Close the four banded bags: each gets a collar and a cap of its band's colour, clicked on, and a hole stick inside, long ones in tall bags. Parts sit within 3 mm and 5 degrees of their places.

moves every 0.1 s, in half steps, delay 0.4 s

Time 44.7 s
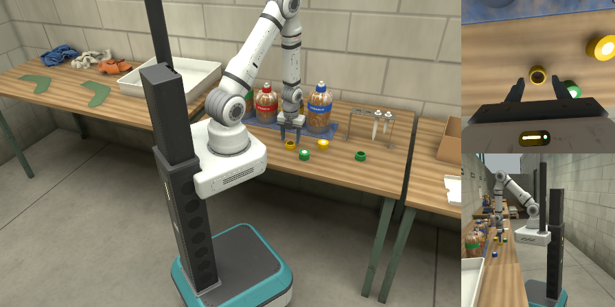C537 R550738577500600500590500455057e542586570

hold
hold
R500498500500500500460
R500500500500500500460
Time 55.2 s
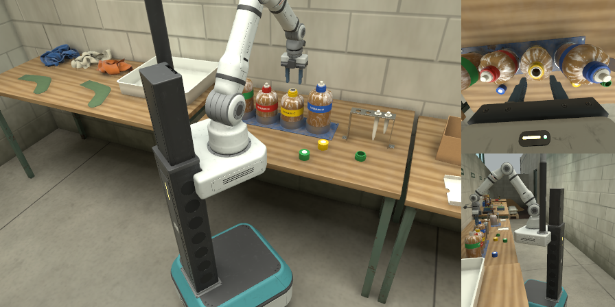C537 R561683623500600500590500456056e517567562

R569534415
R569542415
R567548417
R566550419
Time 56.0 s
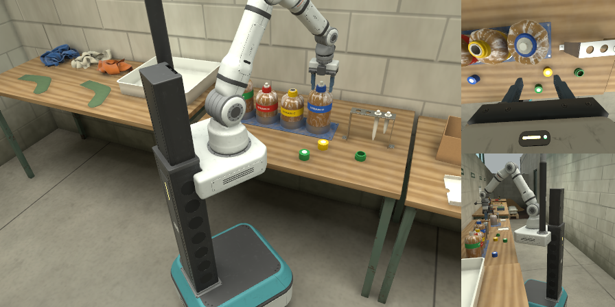C537 R588686590499600501590501455064e530568549

R563562424
R561564425
R557568428
R552574433498500498500
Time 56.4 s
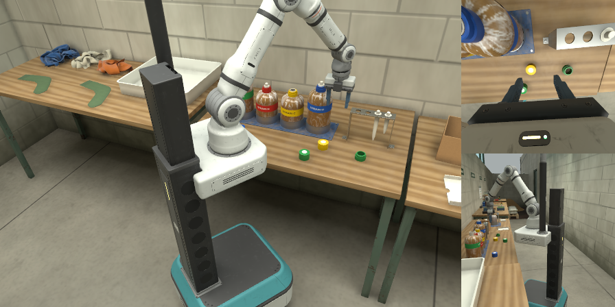C537 R603699572499600501590501455064e542574545

R548584442
R540590452
R524580470
R509558488
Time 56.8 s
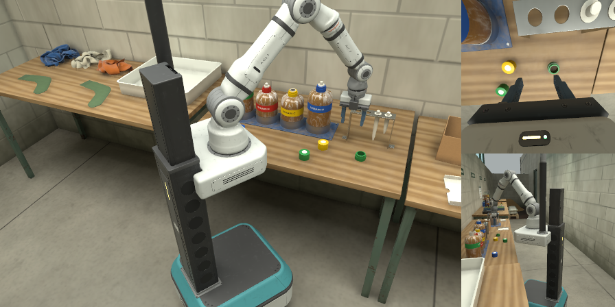C537 R613711559499600501589501455064e556584540

R503530497
hold
hold
R498498500
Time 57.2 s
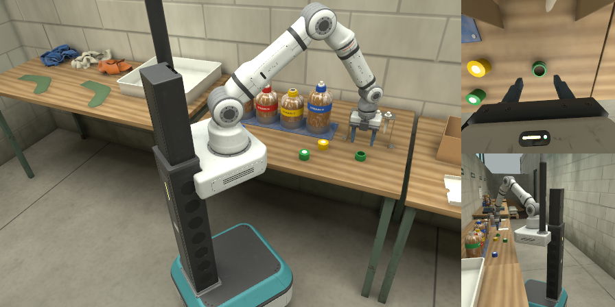C537 R620728551499600500590500455064e566595538

hold
hold
R500524502500500500493
R500548502
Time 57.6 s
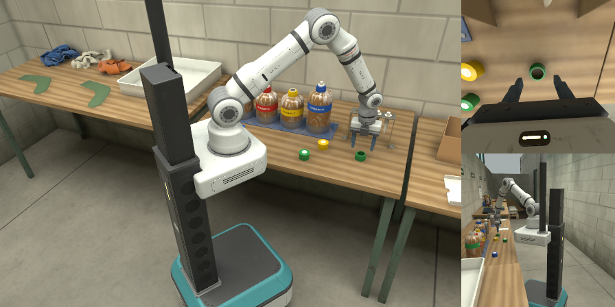C537 R620730550500600500590500455064e566596538

R500558502
R500548502
R498534500
R500522500
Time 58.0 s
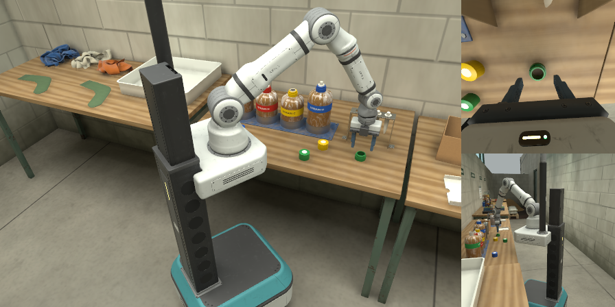C537 R620733551500600500590500455059e569599539

hold
hold
hold
R500500500500500500460
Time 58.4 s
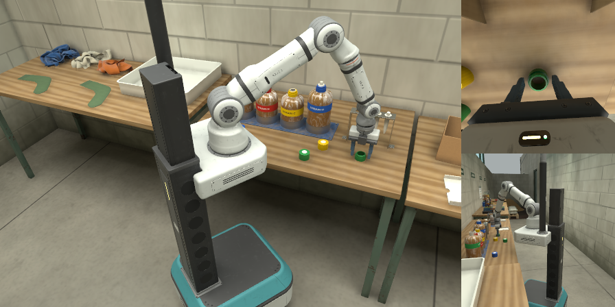C537 R620742551500600500590500455057e572605540

R500500500500500500460
R500500500500500500460
hold
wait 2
R500498500500500500460
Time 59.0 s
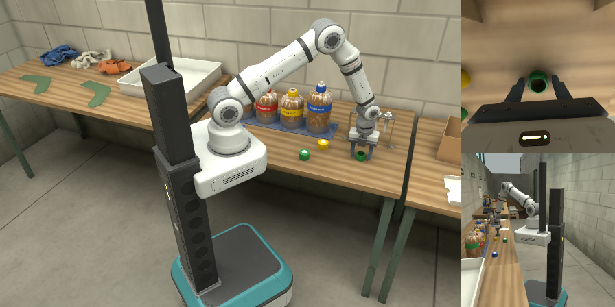C537 R620743551500600500590500455057e572605540

R500498500500500500490
R500500500500500500490
R500500500500500500490
hold
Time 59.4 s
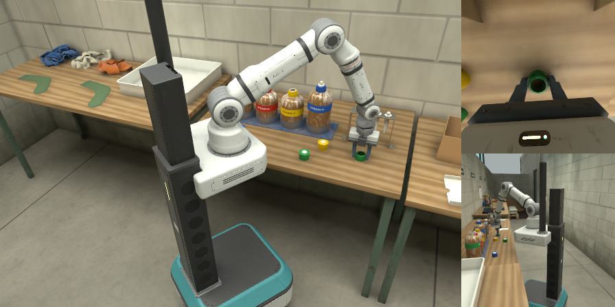C537 R620743551500600500590500455044e572605540

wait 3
R498472500
R495440503
R483412514
R467404528
R447412545
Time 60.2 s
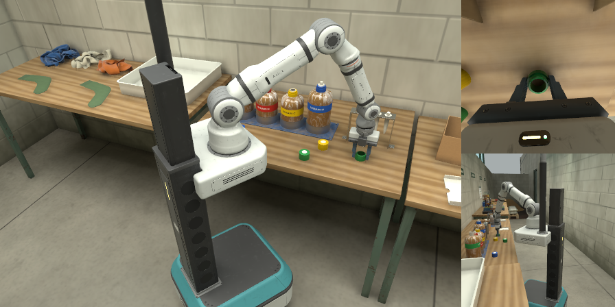C537 R620742551500600500590500455044e571604540

R431426559
R421444569
R418454574
R414460575
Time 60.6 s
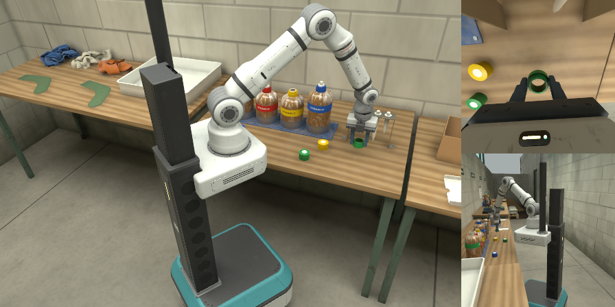C537 R614723556500600500589499455044e561589541

R414460573502500502500
R414460573
R416460574
R415462577
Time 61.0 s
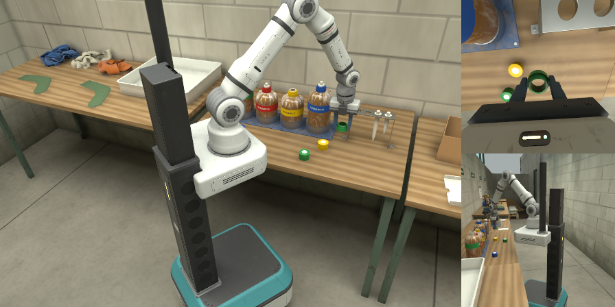C537 R598713571500600499589499455044e547579548

R414462575
R414460575
R416460574
R416460574
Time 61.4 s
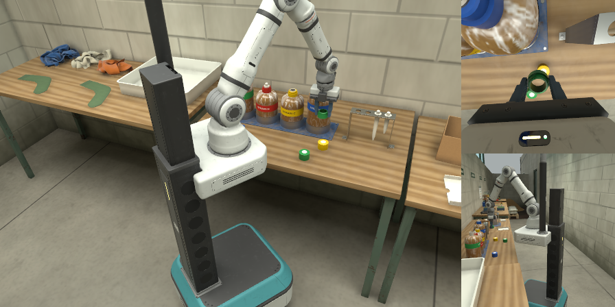C537 R580705586500600500589500455044e534571554

R416460574
R414460575
R414460575
R414460575
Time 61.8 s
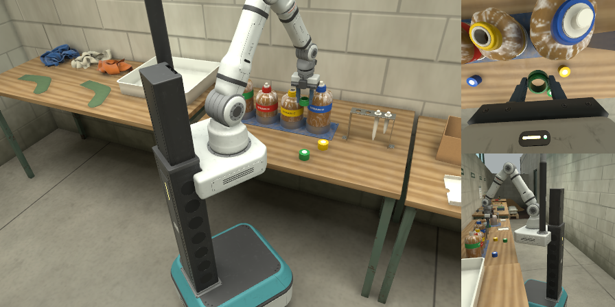C537 R563697601500600500589499455044e521567557

R416460574
R416460574502500502500
R417460576
R414462575
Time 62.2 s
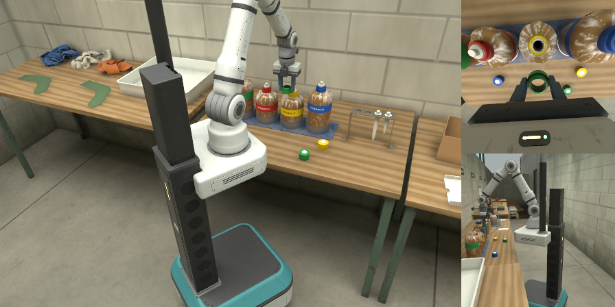C537 R543688617501600499589499455044e510564560

R414462575
R416460574
R416460574
R414464575
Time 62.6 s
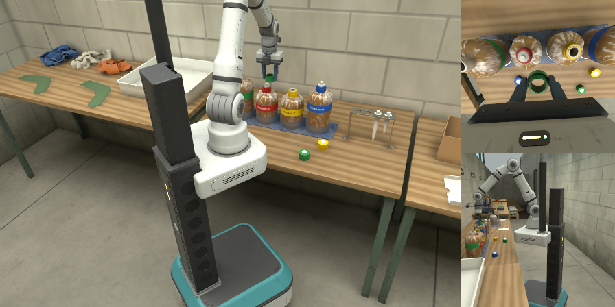C537 R528681631501600500589500455044e502563563

R416468572
R433482556
R455496539
R478502519
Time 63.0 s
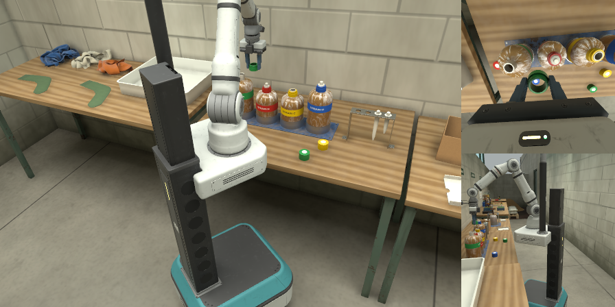C537 R511673646501600500589500455044e495565568

hold
hold
hold
R502528500
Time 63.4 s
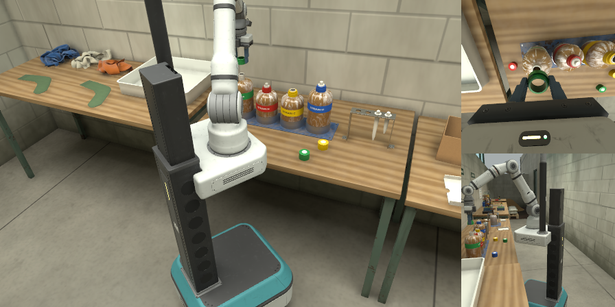C537 R500671655500600500589500455044e492568573

R502552498
R502562498
R502552500
R500546498
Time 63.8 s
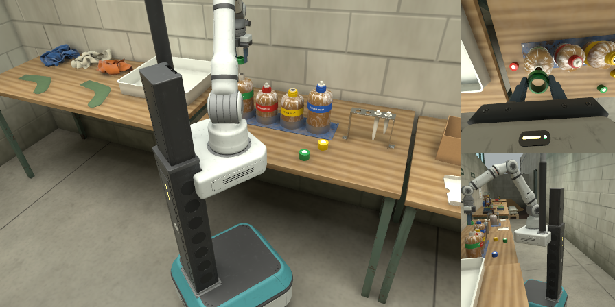C537 R500674655500600500590500455044e492568574

R500542500
R500542500
R500544500
R500540500
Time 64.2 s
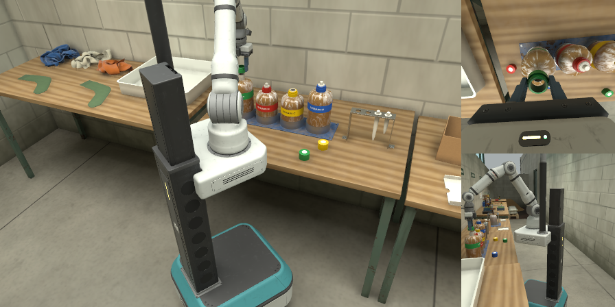C537 R501684655500600500589500455044e492571579

R500534500
R500526500
hold
hold
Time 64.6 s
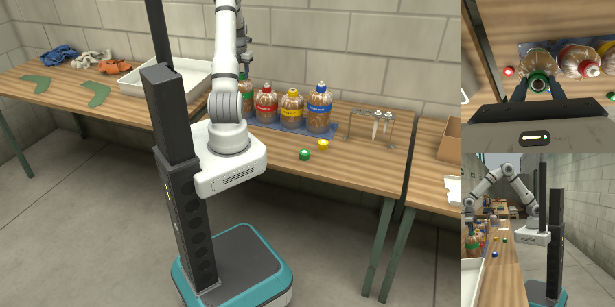C537 R501692655500600500590500455044e493574582

hold
R500510500
R500502500498500500510
R500500500498500500509
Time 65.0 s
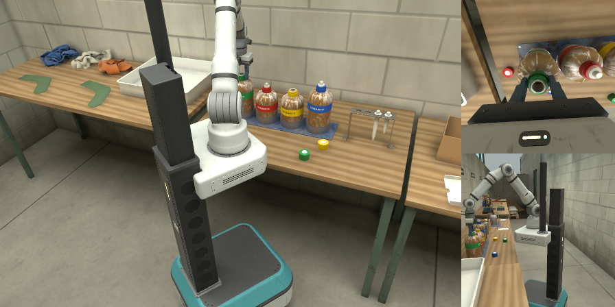C537 R501692655500600501590500456044e493574583

hold
hold
hold
hold
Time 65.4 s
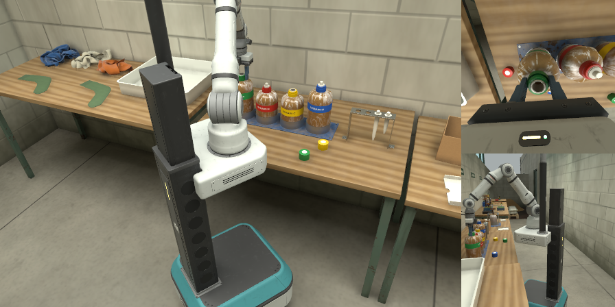C537 R501693655500600500590500456051e493574583

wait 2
R500472500500500500512
R499448494
R495442470
R491462441
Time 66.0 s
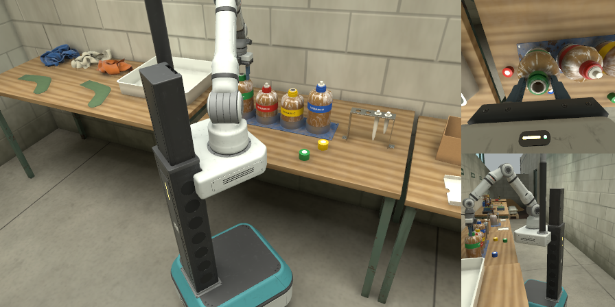C537 R501692655500600500590500456052e493574583

R488498419
R487530407
R487554405
R488564410
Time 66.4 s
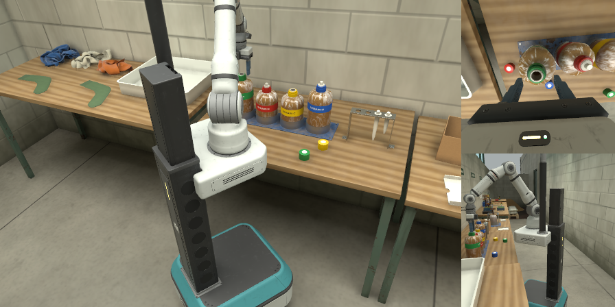C537 R500683649500600500590500456064e492568574

R488574419
R488584431
R492594445
R494600456
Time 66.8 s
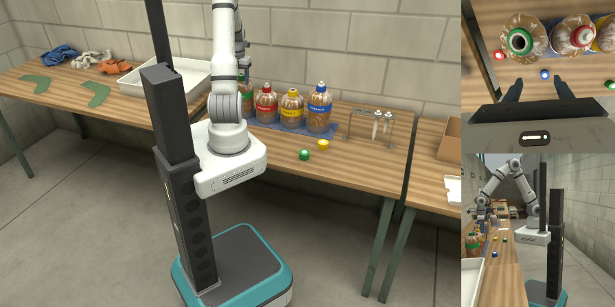C537 R497692630500600500590500456064e491564567

R497604470
R498604480
R497586488
R499560496
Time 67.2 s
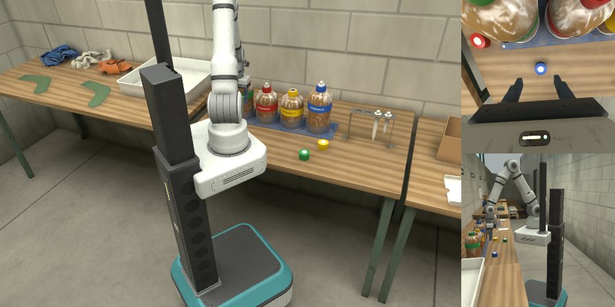C537 R495713617500600500590500456064e491569575

R500530500
R500510500
hold
hold
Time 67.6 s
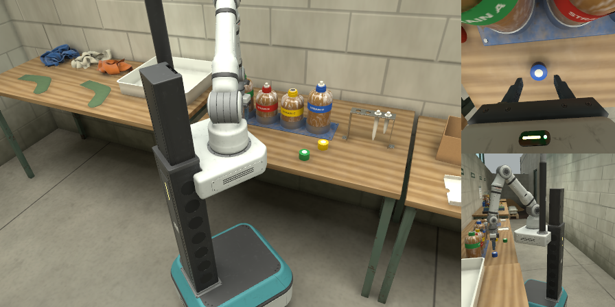C537 R495729615500600500590500456064e493580589

hold
R502526500500500502492
R502550498
R503560497
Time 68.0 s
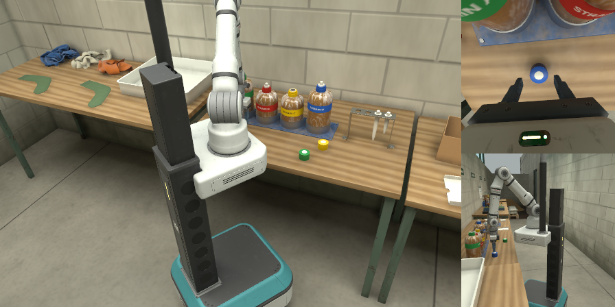C537 R495730615500600500590500456064e493581590

R500552500
R500536500
R500522500
R500508500
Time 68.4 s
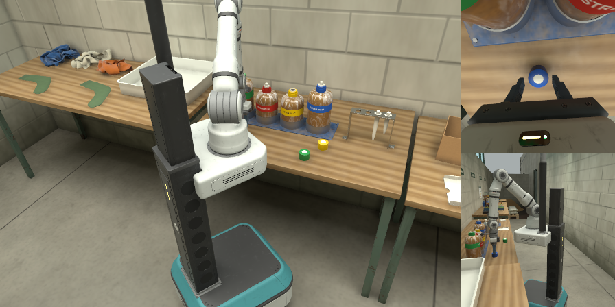C537 R495739615500600500590500456056e494587596

R500502500
hold
R500500500500500500460
R500500500500500500460
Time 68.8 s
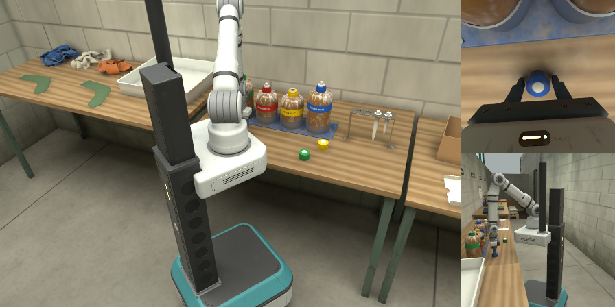C537 R495743615500600500590500456056e495592600

R500500500500500500460
R500500500500500500460
R500500498500500500460
R500500498500500500490
R500500500500500500490
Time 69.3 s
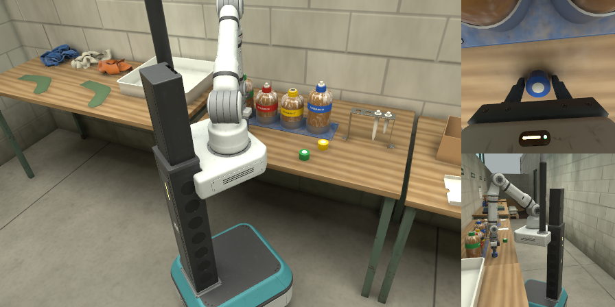C537 R495743615500600500590500456050e495592600

R500500500500500500490
hold
hold
hold
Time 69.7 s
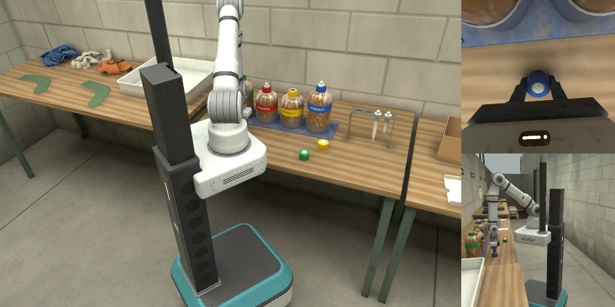C537 R495743615500600500590500456044e495592600

hold
R500472500
R506440501
R526414498
R549404497
R569406497
R581412496500500498500
R589420496
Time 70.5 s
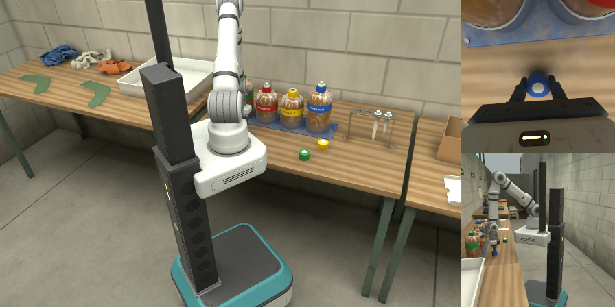C537 R497733615500600500590500456044e495583593

R594424497
R598430496
R598432496
R600434496
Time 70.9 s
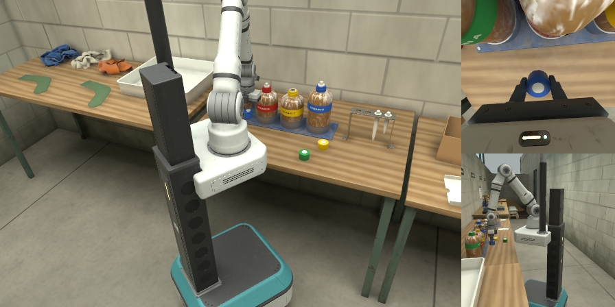C537 R510716614500600501590501456044e502571576

R600434496
R602436495
R602436495500502498500
R602438495
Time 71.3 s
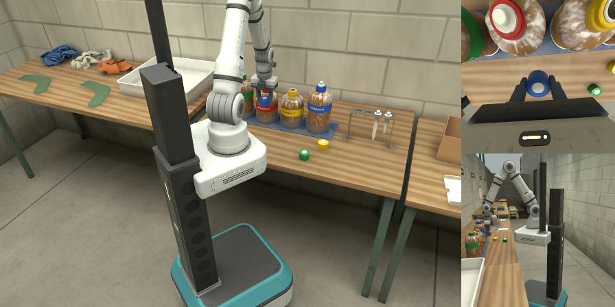C537 R530702614499600501590501456044e508566565

R602440495500500498500
R604442497
R604444497
R608450496
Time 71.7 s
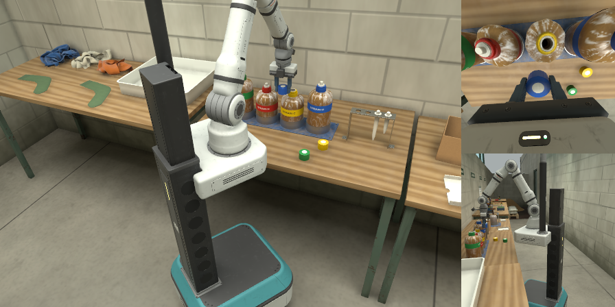C537 R551689613500600501589501455044e513564558

R605460495
R583484496
R553506498
R523512501
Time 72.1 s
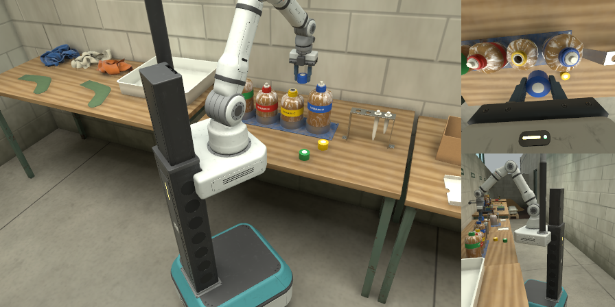C537 R575676612500600501590500456044e520566556

R508504500502500498500
hold
hold
R498520500
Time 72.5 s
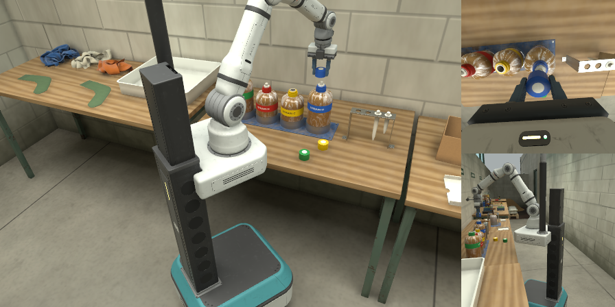C537 R588675612500600501590500456044e527569558

R498538502
R500546500
R500542500
R500538498
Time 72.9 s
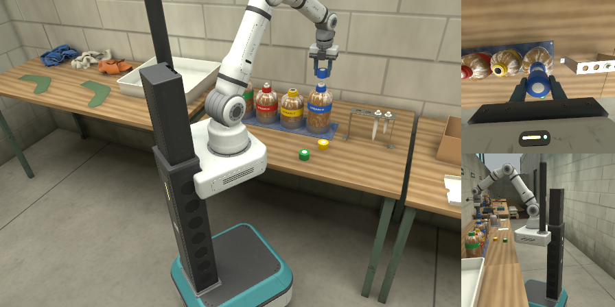C537 R588675612501600501590500456044e527570558

R500538500
R500534500
R500532500
R500526500
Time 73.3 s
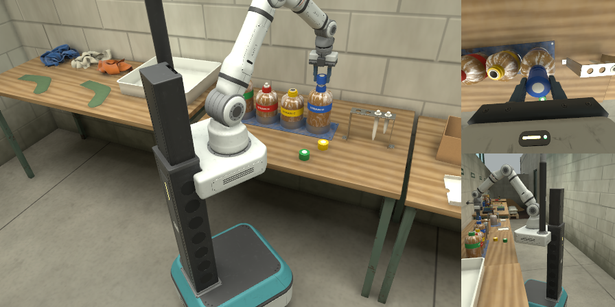C537 R588685612501600501590500456044e530572560

hold
hold
R500512500
R500500500500500500510
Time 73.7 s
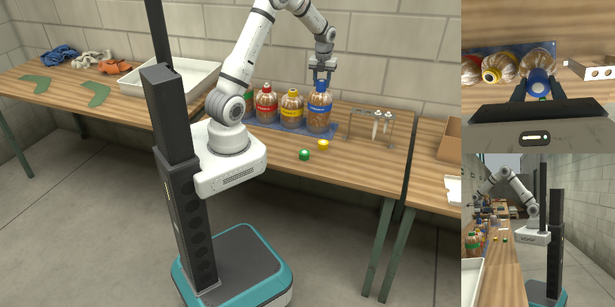C537 R588688612500600501590501455044e532574562

R500498500500500498508
hold
hold
hold
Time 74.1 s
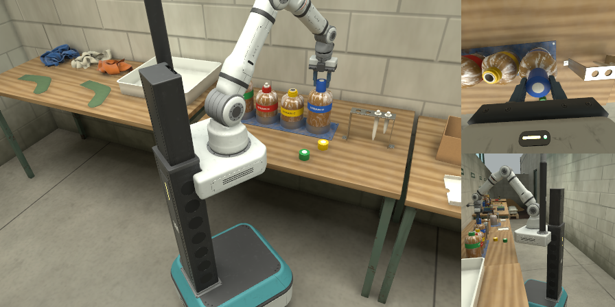C537 R588688612500600501590501455051e532574561

hold
hold
hold
hold
R500474500
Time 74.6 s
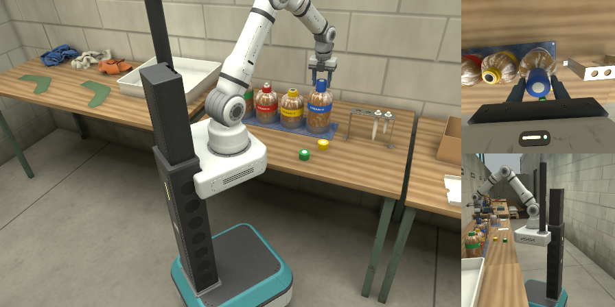C537 R588688612501600501590500456052e531573561

R503448497
R523436484
R546446467500500500476
R571474453
R584500446
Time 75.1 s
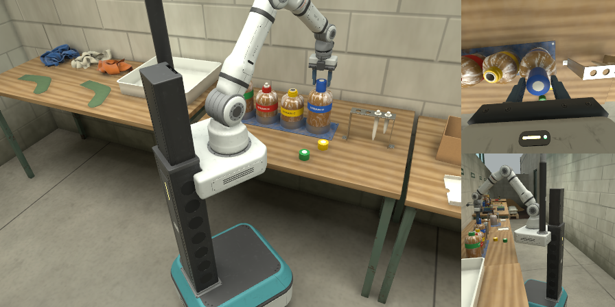C537 R588683612501600501590500456052e530572560

R588520443498500500500
R588526443498500500500
R588530443
R588530443
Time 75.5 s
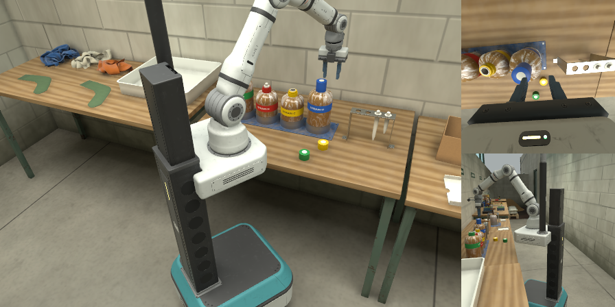C537 R603677602501600501590500456030e534572555

R588534443
R586534444
R586534444
R586534444498500500500
